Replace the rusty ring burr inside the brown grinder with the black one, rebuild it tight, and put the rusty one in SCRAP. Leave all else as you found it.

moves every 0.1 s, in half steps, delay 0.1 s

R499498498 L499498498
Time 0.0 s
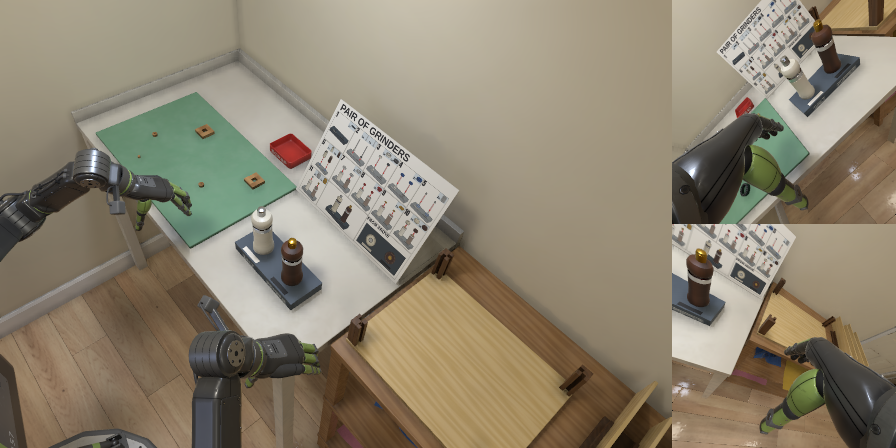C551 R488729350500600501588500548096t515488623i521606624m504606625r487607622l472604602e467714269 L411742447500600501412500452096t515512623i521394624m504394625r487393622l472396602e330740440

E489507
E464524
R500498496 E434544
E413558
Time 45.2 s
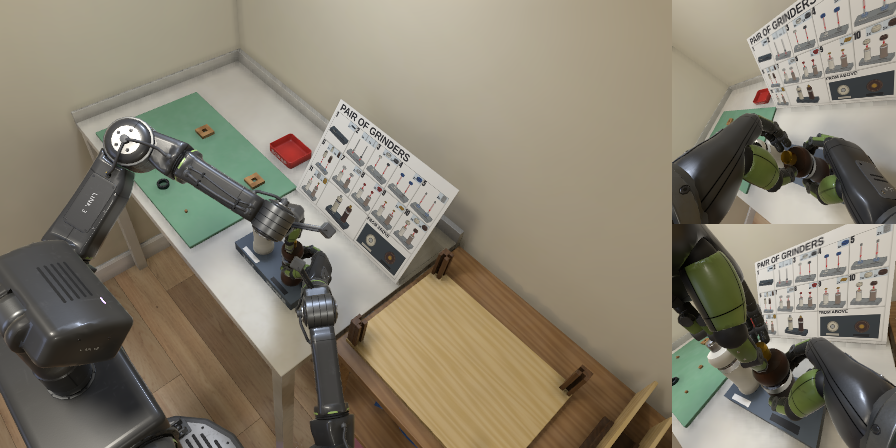C551 R491753428438557554565500576041t515518624i523574625m506574625r490543556l478542551e513755313 L489735428500600500464500407028t515475624i523431625m506432626r490459563l479461557e410670433

L497498500499610501500r500500502l500500502
L499500499497604500500e424542548
L499500499497598500500r500501501
L499498499499592499500r500501501
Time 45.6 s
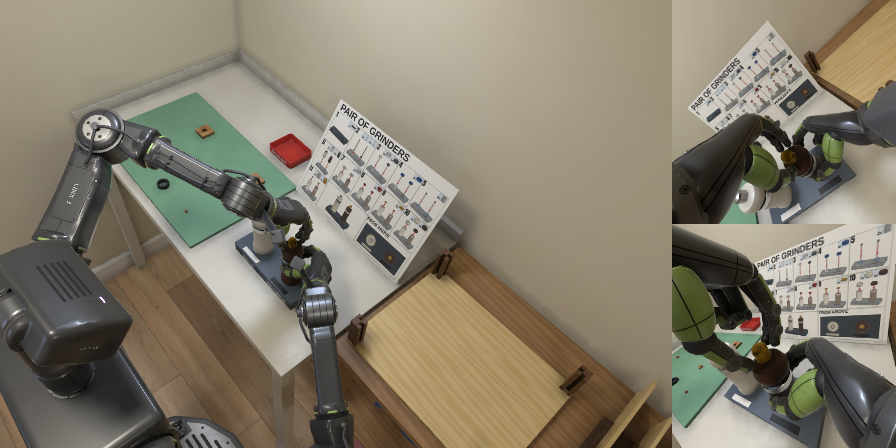C551 R491753428438557554565500576041t515518624i523574625m506574625r490543556l478542551e513755313 L489734428499600500409499459028t515475624i523431625m507432626r490459565l479461559e394677443

L500498500499588499500
L503498500499586501500
L503500497499588501500e518584522
L500500497500590500500e536602518
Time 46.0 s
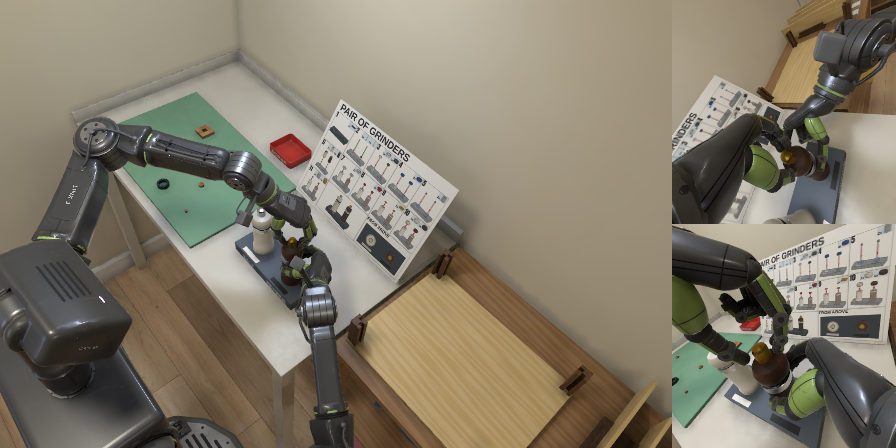C551 R491753428438557554565500576041t515518624i523574625m506574625r490543556l478542551e513755313 L489734428500600500403499523028t515475624i523431625m506432626r490460566l479461559e392691449

L499500499499598501500e559592504
L500498497499606501500
L501498496500596500500
L500498494500576500500
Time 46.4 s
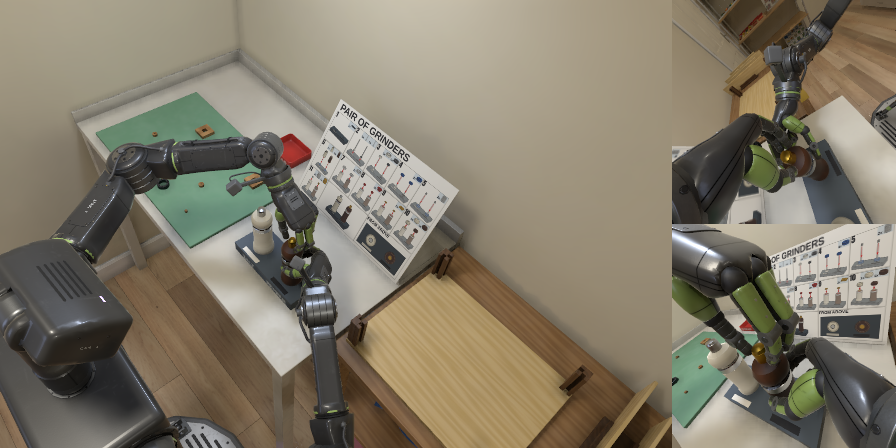C551 R491753428438557554565500576041t515518624i523574625m506574625r490543556l478542551e513755313 L489734428500600500442500581028t515475624i523431625m506432626r490460566l479461559e406704447

L499496496500554500500
L497498497500532500500
L499498499500516500500
hold
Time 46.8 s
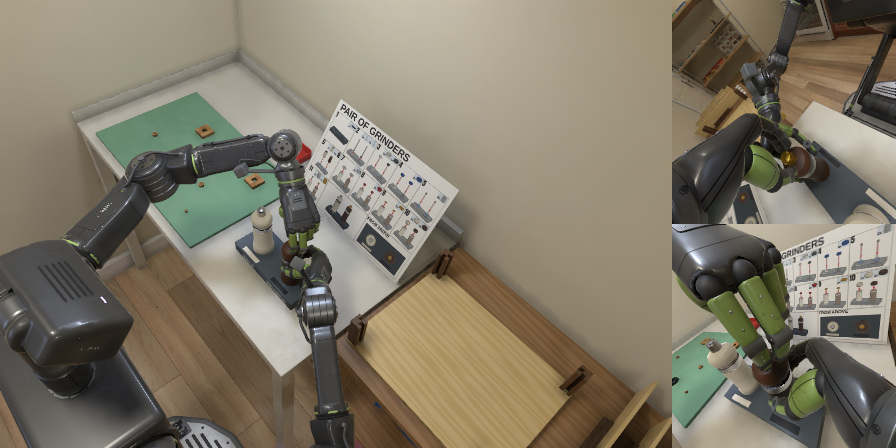C551 R491753428438557554565500576041t515518624i523574625m506574625r490543556l478542551e513755313 L489734428500600499467501594028t515475624i523431625m506432626r490460566l479461559e413705444

L500498497
hold
Lt500498500i500501500m500503499
Lt500496500i500504500m500506499
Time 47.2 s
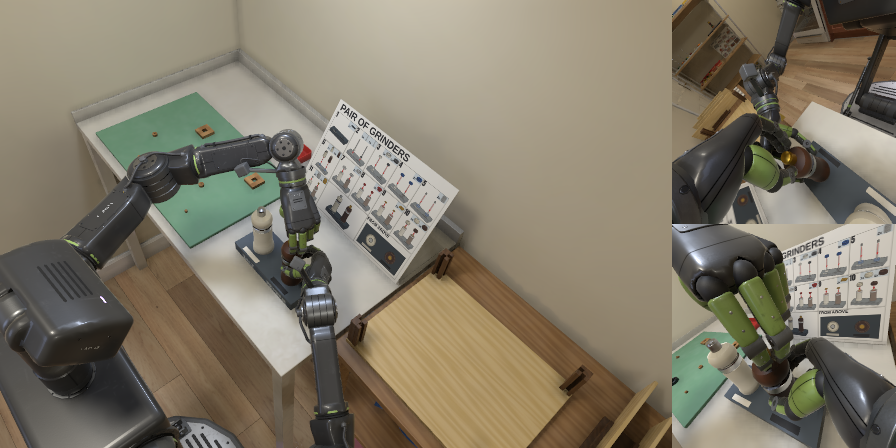C551 R491753428438557554565500576041t515518624i523574625m506574625r490543556l478542551e513755313 L489734428500600499467501594028t515474624i523432625m506432625r490460566l479461559e414705444

L499498499501496501500t500496500m500505500
L499498499501492501500t500496500i500504500m500504500
L499498499500488500500t500496500i500504500m500504500
L499498499501474499500i500504500m500505500e477496511
